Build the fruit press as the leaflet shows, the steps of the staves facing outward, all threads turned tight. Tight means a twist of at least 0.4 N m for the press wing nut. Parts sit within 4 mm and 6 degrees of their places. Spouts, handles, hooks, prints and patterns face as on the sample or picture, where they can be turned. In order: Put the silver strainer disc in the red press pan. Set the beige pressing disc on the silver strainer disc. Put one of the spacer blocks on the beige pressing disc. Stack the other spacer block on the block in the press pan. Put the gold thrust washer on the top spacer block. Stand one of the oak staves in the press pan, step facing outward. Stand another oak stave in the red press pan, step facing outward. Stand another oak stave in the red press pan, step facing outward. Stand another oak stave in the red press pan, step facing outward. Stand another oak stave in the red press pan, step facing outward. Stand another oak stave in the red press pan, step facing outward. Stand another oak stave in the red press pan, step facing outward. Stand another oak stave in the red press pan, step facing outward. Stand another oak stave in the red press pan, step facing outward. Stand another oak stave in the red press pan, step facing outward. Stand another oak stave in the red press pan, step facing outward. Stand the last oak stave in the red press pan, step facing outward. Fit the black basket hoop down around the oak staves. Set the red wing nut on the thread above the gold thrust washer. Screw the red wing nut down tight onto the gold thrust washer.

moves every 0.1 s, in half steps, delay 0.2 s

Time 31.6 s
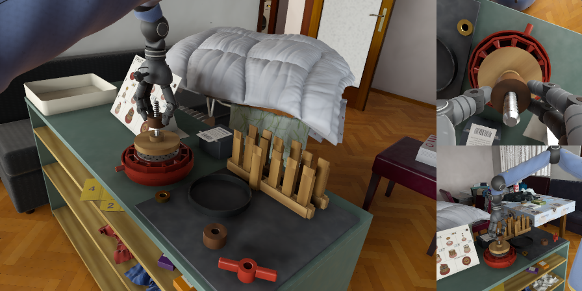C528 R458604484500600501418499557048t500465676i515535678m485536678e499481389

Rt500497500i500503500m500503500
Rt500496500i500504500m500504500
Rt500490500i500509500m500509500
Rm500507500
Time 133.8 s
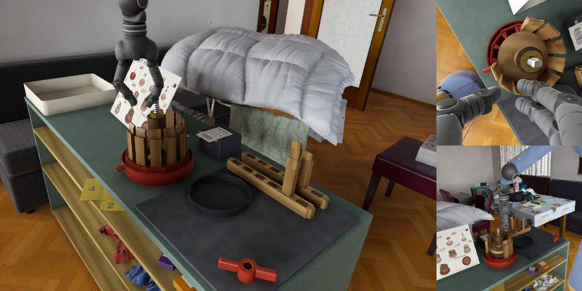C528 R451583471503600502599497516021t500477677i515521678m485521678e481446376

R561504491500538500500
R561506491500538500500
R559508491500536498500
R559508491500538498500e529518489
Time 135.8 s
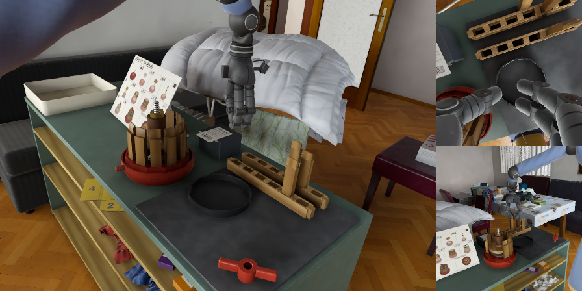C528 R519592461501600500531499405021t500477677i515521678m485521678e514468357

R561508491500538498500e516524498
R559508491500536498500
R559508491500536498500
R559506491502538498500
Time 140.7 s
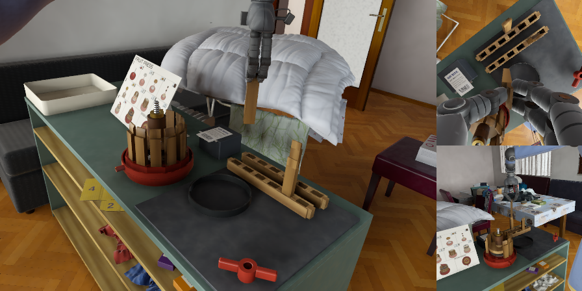C528 R525558464501600500508500400002t500487676i515512677m485512677e504454356

R388478527500464502500
R390478525500464502500
R390480527500464502500
R388480527498462500500
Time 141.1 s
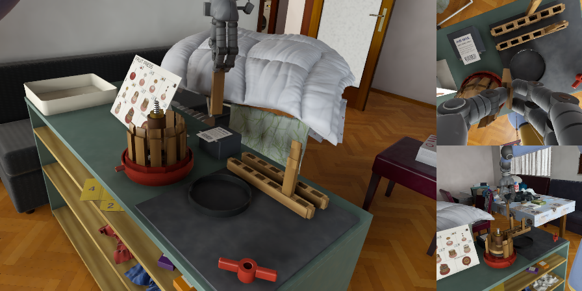C528 R502555470502600499536499407002t500487676i515512677m485512677e494447361

R388480527498462500500
R388478527500464500500
R390480527500464502500
R390478527500462502500
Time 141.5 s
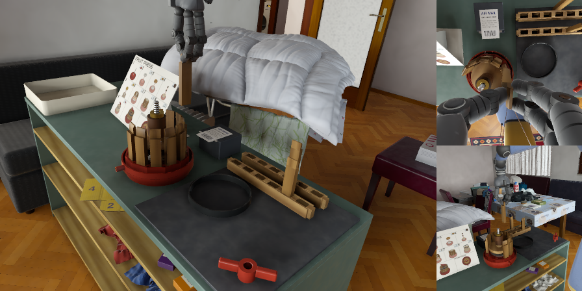C528 R478551476502600499560498420002t500487676i515512677m485512677e484442367

R389482529500462500500
R388488527500464500500
R388498525500464500500
R400526520500464500500
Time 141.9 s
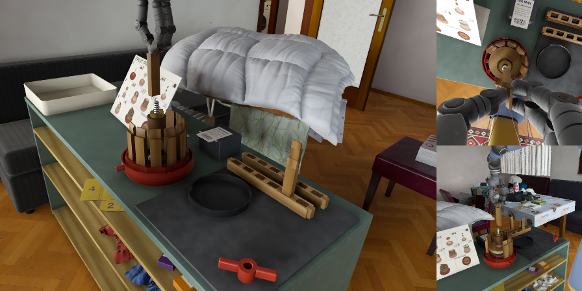C528 R455547482503600499580497440002t500487676i515512677m485512677e472438373

R417556514500462502500e474514539
R454584503500462502500e500526534
R489600495500464500500
R511610487500464502500
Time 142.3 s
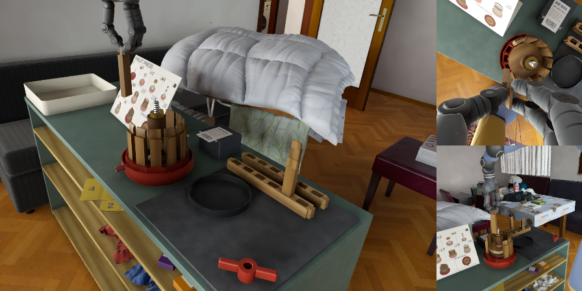C528 R434552486504600500593496464002t500487676i515512677m485512677e462438381

R516608484502464502500
R516604484502464500500
R513594486502466500500
R507570491500474500500
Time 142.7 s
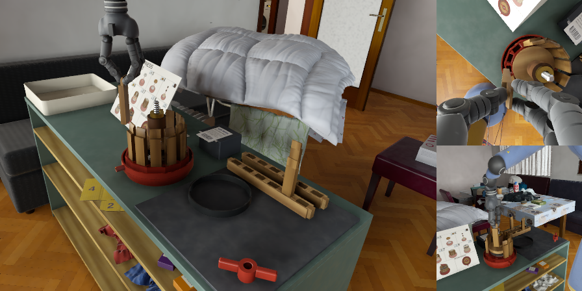C528 R435575485504600500599497490002t500487676i515512677m485512677e467445387

R505546493500484500500
R502522496
R500506498502498500500
hold
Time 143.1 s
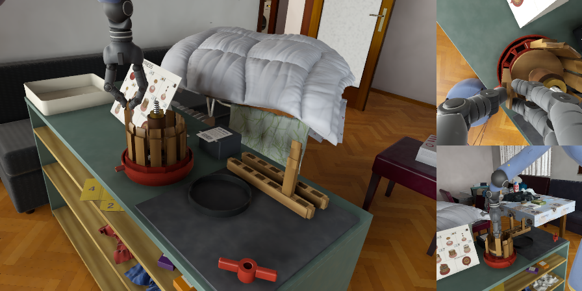C528 R437592483504600501599496510002t500487676i515512677m485512677e470452391

hold
R498502498500498500500
R498508498
R498516500500498500500
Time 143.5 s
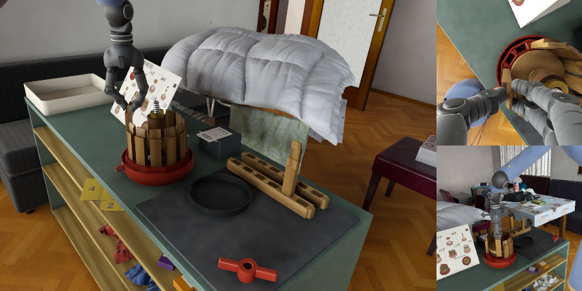C528 R437593483504600502599496511002t500487676i515512677m485512677e471452391

R498518500
R498518500
R498516500
R496510498
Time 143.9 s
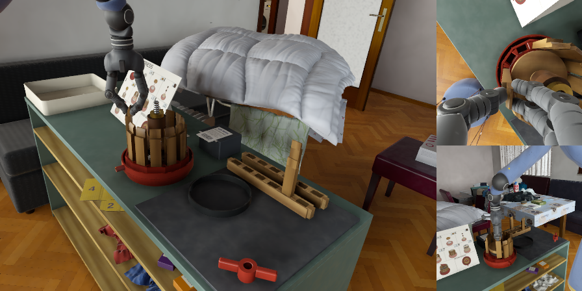C528 R437596483503600502599496512002t500487676i515512677m485512677e472454392

hold
hold
hold
R498516500t500515493i500488495m500488495
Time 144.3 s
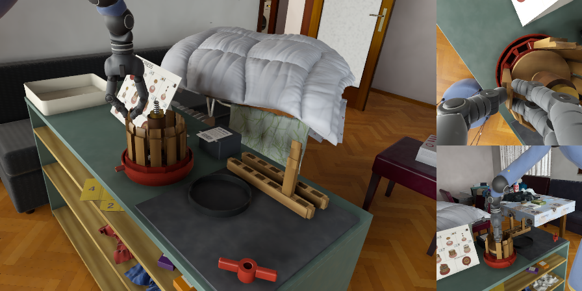C528 R437599483503600502599496512002t500487676i515512677m485512677e472455393

R498532500t500501500i500499500m500499500
R498534500t500499500i500501500m500501500
R500520500t500498500i500503500m500502500
R498510498t500497499i500503499m500503499
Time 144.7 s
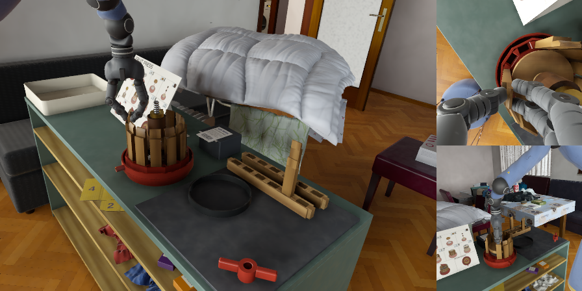C528 R437602483503600502599496512003t500487676i515513678m485512678e473458395

R498498498t500501499i500499499m500499499
R498480498500502500500t500495500i500505500m500506500
R500460500500506500500t500495501
R498442500500516500500t500494501i500505501e494472481
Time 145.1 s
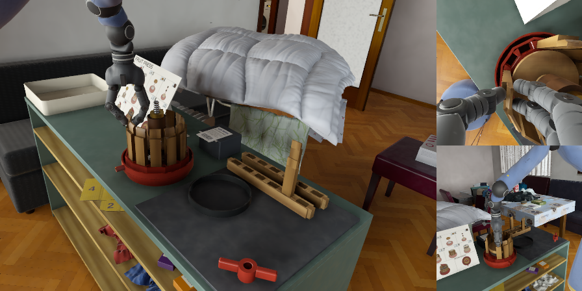C528 R437605483503600502599496512009t500484676i515515677m485515677e473459396

R498432498500528500500
R500426498500534500500
R508426497500538500500i500501500m500501500
R523430493500538500500
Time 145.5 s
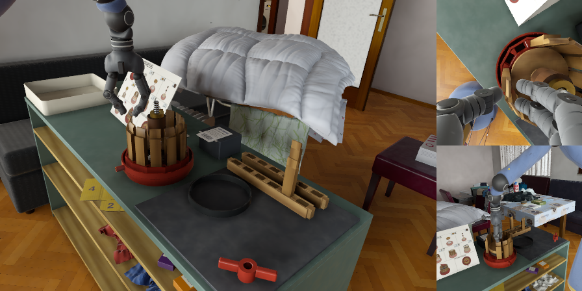C528 R437595483503600502600497500019t500478677i515520678m485520678e472454392

R539440485498538500500
R552458480498536500500
R564476478500536500500
R570490476500538500500
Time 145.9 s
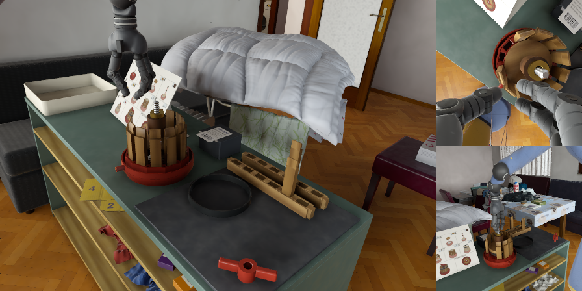C528 R442580481503600501596497473020t500478677i515521678m485521678e475449384

R570500476500538500500
R568508476498538500500
R568512476498536500500
R568514476500536498500e541520475
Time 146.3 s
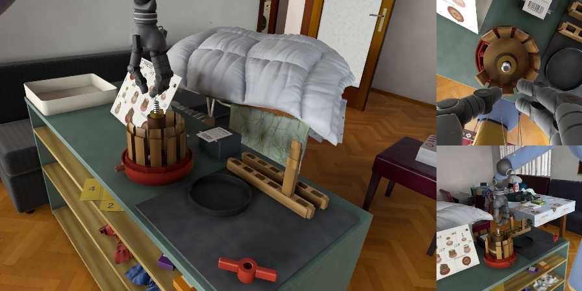C528 R457578476502600500585498447020t500478677i515521678m485521678e485450377

R570514476500538498500e539520473
R570514476500538500500e541522473
R568514476500536500500
R568514476500536498500
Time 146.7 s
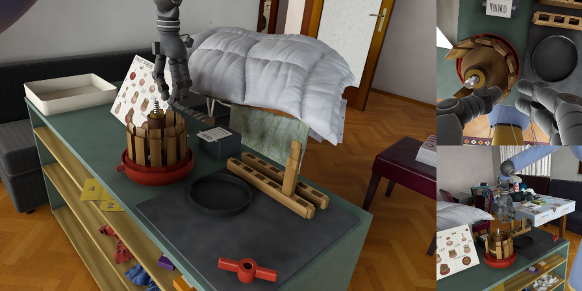C528 R472581471502600499567498426020t500478677i515521678m485521678e495454370

R568514476500538498500
R568514476500538500500
R568514476500538500500
R568514476500536498500
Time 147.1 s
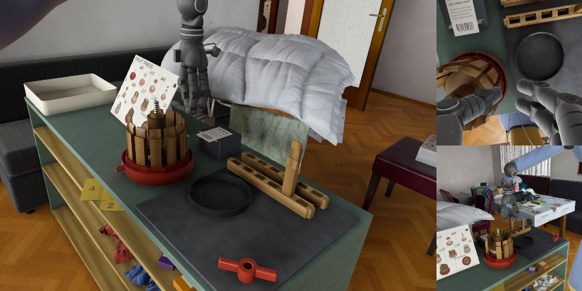C528 R488584466501600499544499410020t500478677i515521678m485521678e503459364

R568514476500538498500
R566514476502536500500
R568514476502536500500e531524472
R568514476500538498500
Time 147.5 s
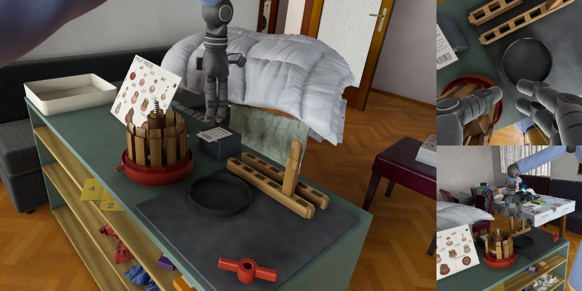C528 R503588460501600499518499402020t500478677i515521678m485521678e511464357

R568512476500538498500
R568514476500536498500
R570512476500538498500
R570514476500538500500
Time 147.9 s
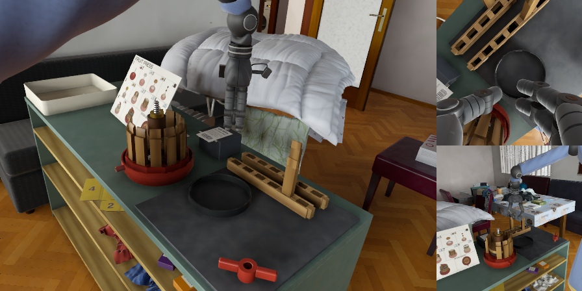C528 R518591455500600500490500400020t500478677i515521678m485521678e518469351

R568514476500538500500
R568514476500536498500
R568514476500536498500e520526484
R568512476500538498500e518524484
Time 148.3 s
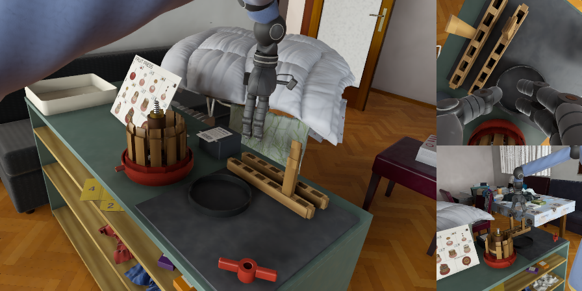C528 R534595450499600500463500407020t500478677i515521678m485521678e523475346

R568512476502538498500e518528484
R562514477502534498500
R556516479500532498500
R539516487500524498500
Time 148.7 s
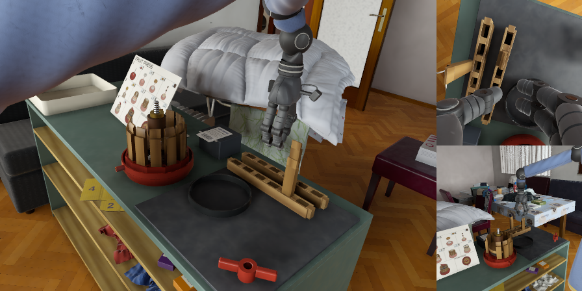C528 R549598445500600500439500421020t500478677i515521678m485521678e527480341

R519516494500516498500
R504510498500508498500
hold
R496496500
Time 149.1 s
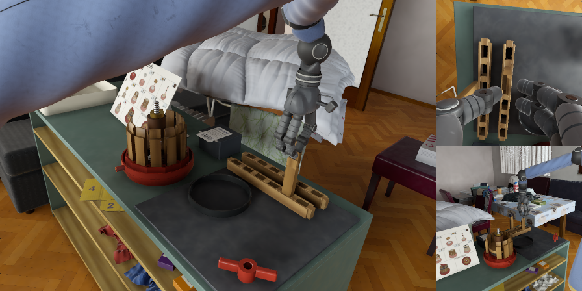C528 R558602442500600501425501433020t500478677i515521678m485521678e530484339

R498496500500500500500
R498500500
R498514500
R496528500t500504500i500496500m500497500
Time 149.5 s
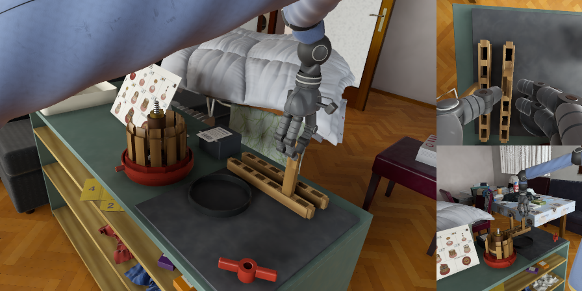C528 R558603441501600501425501434020t500478677i515521678m485521678e530485339

R496534500t500505500i500495500m500496500
R498528500t500505500m500496500
R498516500t500505500i500495500m500496500
R496504500t500505500i500495500m500496500
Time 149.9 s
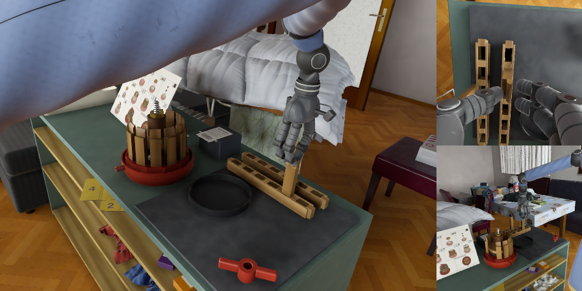C528 R558608442500600500425500434015t500481677i515518678m485519678e531488340

R496498500t500505500i500495500m500496500
Rt500501500i500495500m500496500
Rt500506498i500496499m500497499
Rt500517492i500488494m500488495
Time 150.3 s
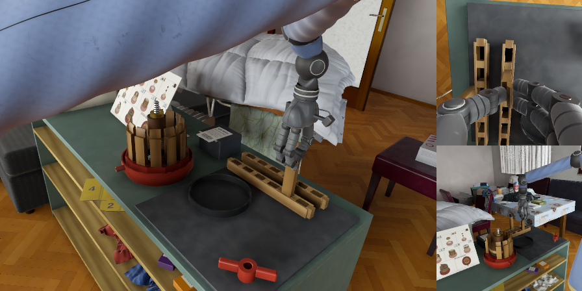C528 R558611442500600500425501434006t500486677i515513678m485515678e532490340

R498494500t500527485i500481490m500481491
R498478500t500529483i500478489m500479490
R496456500t500529484i500477489m500478490
R496430500500494500500e484462502
R496408500500486500500
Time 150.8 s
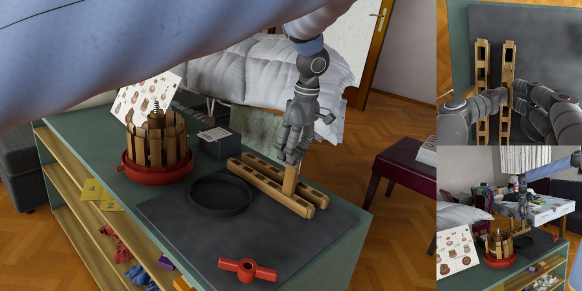C528 R559608442500600501425501434002t500488676i515512678m485513677e532489340

R496392500500478500500
R496390500500474500500
R487392506498470500500
R471396513498468500500
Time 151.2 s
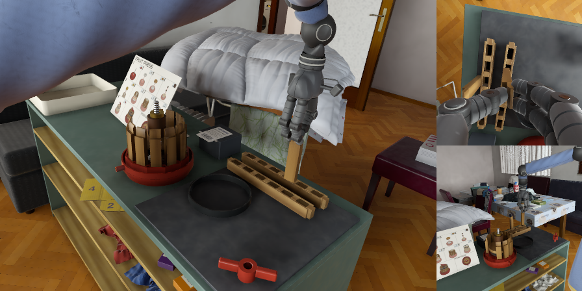C528 R558589441500600501433501426002t500488676i515512678m485513677e527478338

R447410526498470500500e459446525
R428426537500470500500e457452531
R414444542498470500500
R406460543498470500500
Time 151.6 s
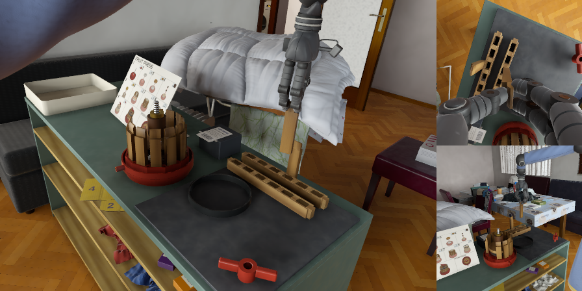C528 R550569445500600500451500413002t500488676i515512678m485513677e520465340

R403470548500470500500
R403476548500470500500
R401478548498470502500
R399478548498470502500e463480547
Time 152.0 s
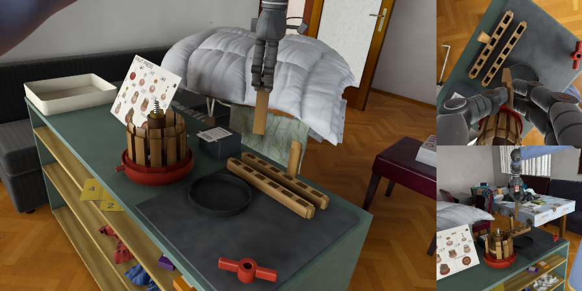C528 R531561455501600500472500404002t500488676i515512678m485513677e511457346

R399480548500470500500e461480545
R401480546500470500500e461482543
R401478546500470502500e459486545
R403478548500470502500
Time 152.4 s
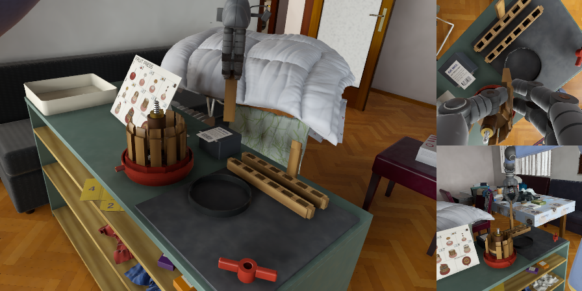C528 R510557465501600499494499400002t500488676i515512678m485513677e503452355

R403480548500470500500
R401478548500470500500
R399478548500470500500
R401478548500470500500
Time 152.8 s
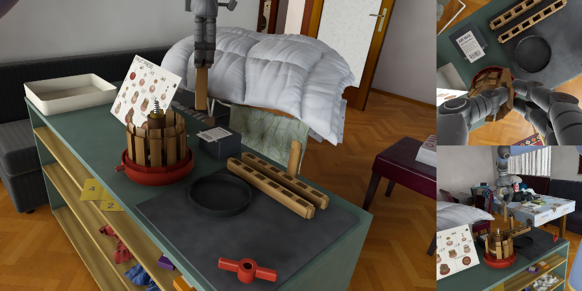C528 R490553475501600499517498401002t500488676i515512678m485513677e493448365

R401478548500470500500
R401480546500470502500
R399480548500468502500
R403482546500470500500e427490549
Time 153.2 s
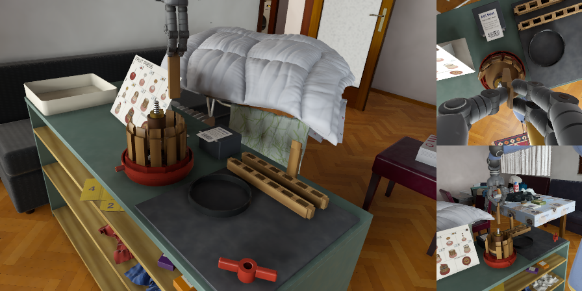C528 R469549485502600498538498408002t500488676i515512678m485513677e480445375

R399492546500470500500
R400504544500470500500
R415534534500470500500
R432564520500470500500
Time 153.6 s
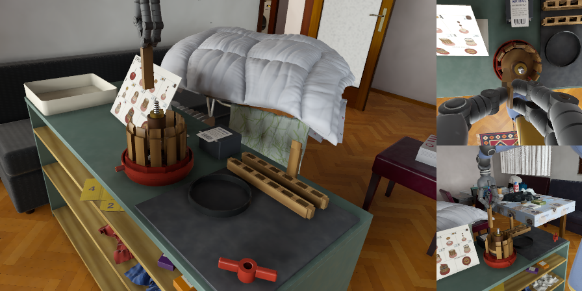C528 R448547495502600498558497419002t500488676i515512678m485513677e465442385

R464588502500470500500
R490600487500470502500
R504604479502470502500
R508602479502470500500
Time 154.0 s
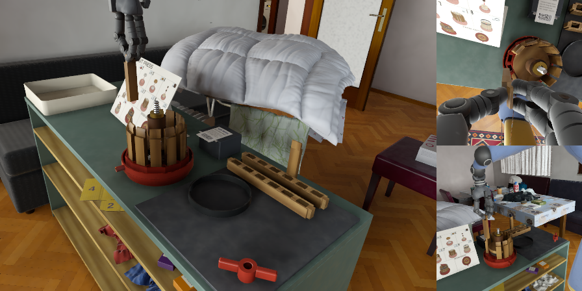C528 R436562499504600498575496434002t500488676i515512678m485513677e459447393

R506596479500470500500
R504588481500474500500
R502566486502480500500
R503544490502486500500
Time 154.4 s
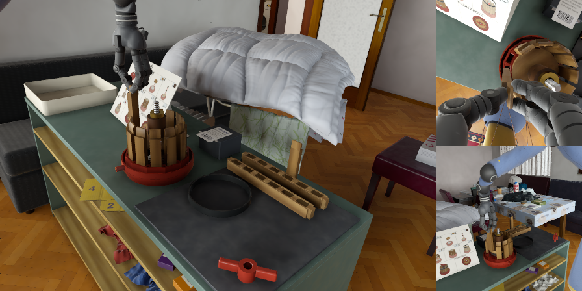C528 R438584495504600498588496452002t500488676i515512678m485513677e466455397

R501520494
hold
hold
hold
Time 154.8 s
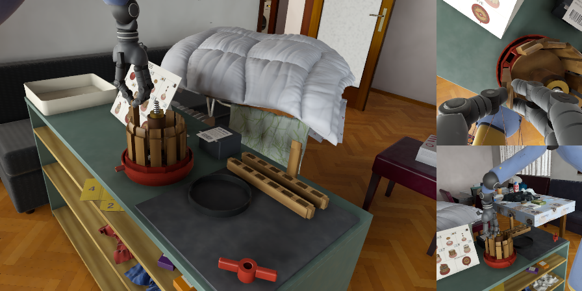C528 R439593493504600499591496460002t500488676i515512678m485513677e469459398

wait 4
Rt500527485m500478489
hold
hold
R500502498500502500500
R500508498500504500500
R498514498
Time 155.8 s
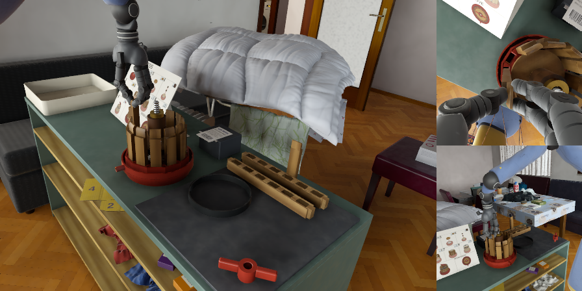C528 R439593493504600500591496459002t500488676i515512678m485513677e470459398

R498518500
R498520500
R498516498
R498508498
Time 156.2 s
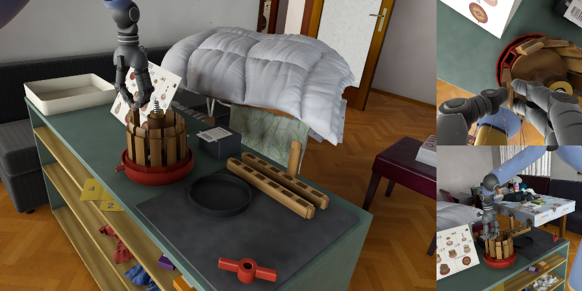C528 R439596493504600499591496458002t500488676i515512678m485513677e470461399

hold
hold
hold
R498516498t500514493i500488495m500488495
R498532498t500499500i500499500m500499500e502520516
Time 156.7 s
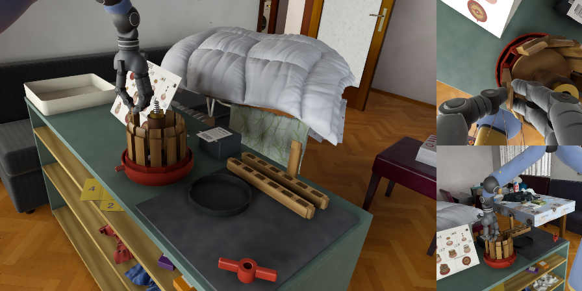C528 R439598493504600499591496458002t500488676i515512678m485513677e471462400

R498534498t500499500i500501500m500501500e502520516
R500522500t500498500i500503500m500503500e503518512
R498510500t500498500i500504500m500504500e503512506
R498498498500500500500t500501499i500500499m500500499
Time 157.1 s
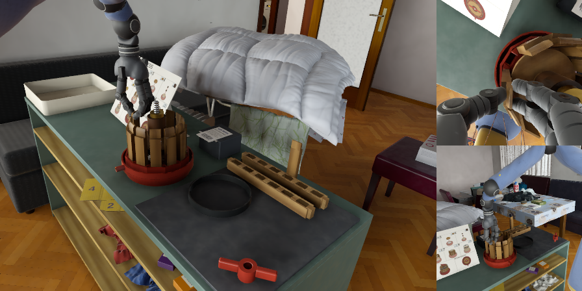C528 R439604493504600499591496458006t500485676i515513678m485514678e471465402

R498478498500502500500t500494500i500505500m500505500
R498456500500506500500t500494500i500505500m500504500
R498430500500516500500m500504501
R502410498500528500500t500497500
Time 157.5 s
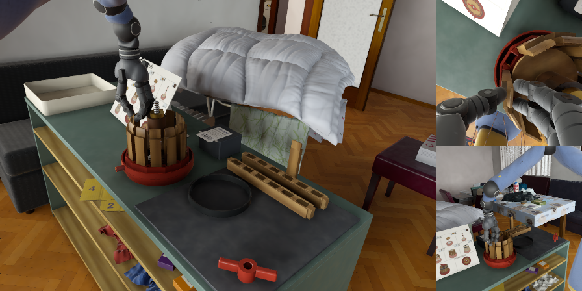C528 R439604493504600499590496457009t500484676i515516678m485517677e471465402

R518402496500536500500
R537406492500538502500i500501500
R565434486500538502500
R588464482500538500500
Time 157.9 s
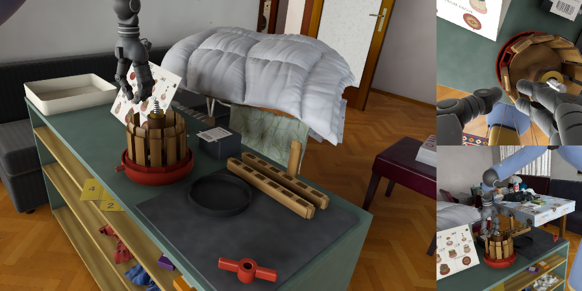C528 R440587493503600499581497442020t500478676i515520678m485521678e472458396

R600490480498540500500
R604504480500540500500
R602516480500538500500e551522474
R600520478500538500500
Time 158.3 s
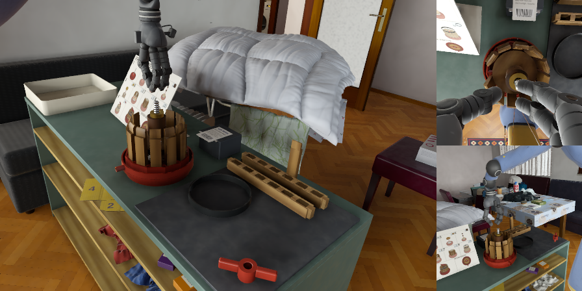C528 R458578489502600499561498421020t500478676i515521678m485521678e481456387

R600520478500538498500
R600520480500538498500
R601520482500538498500
R600520480500538498500
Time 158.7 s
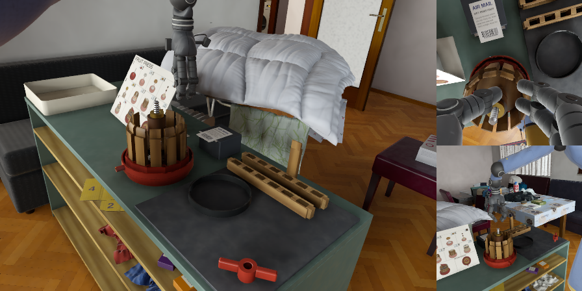C528 R480582485500600499536499407020t500478676i515521678m485521678e493461380

R600520480502538498500
R600520480502538498500
R600520480500538500500
R600520480500538500500
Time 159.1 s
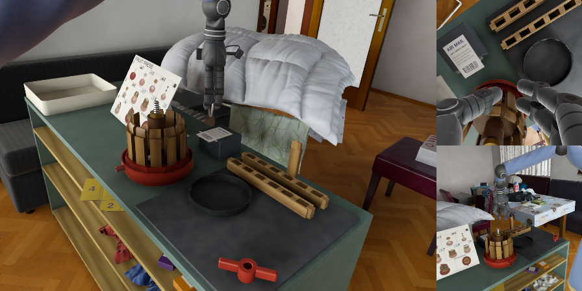C528 R503586481500600499508499400020t500478676i515521678m485521678e503468375

R598518480502538498500
R600520480502538498500
R602520480500538498500e524536495
R600520480500538498500
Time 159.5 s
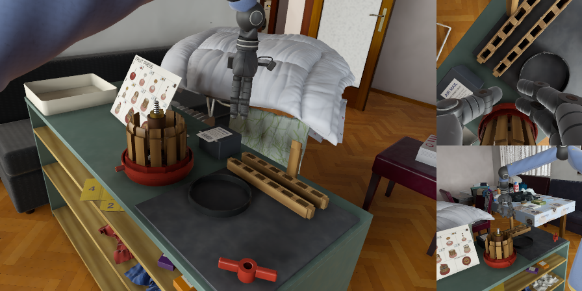C528 R525591477499600500480499402020t500478676i515521678m485521678e511475370

R599518482502538496500
R598520480502538498500
R596518479500536498500
R586518482500534498500
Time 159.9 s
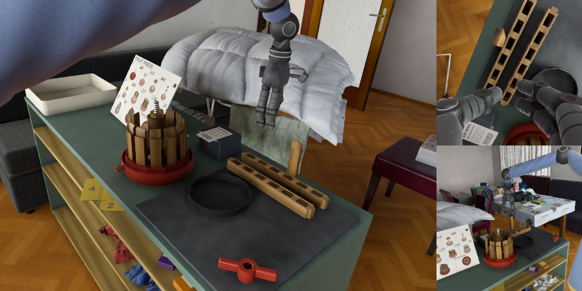C528 R547596472499600500453500412020t500478676i515521678m485521678e516482369

R559520489500526498500
R532522494500518498500
R510512497
hold
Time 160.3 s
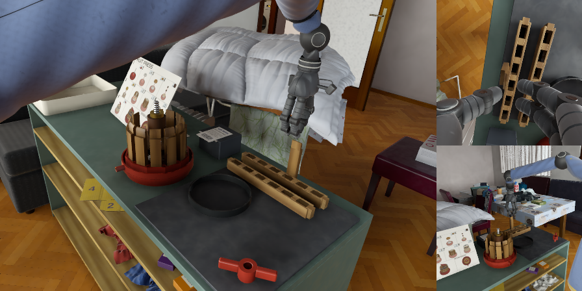C528 R566601469499600500433500425020t500478676i515521678m485521678e520491369

hold
hold
hold
hold
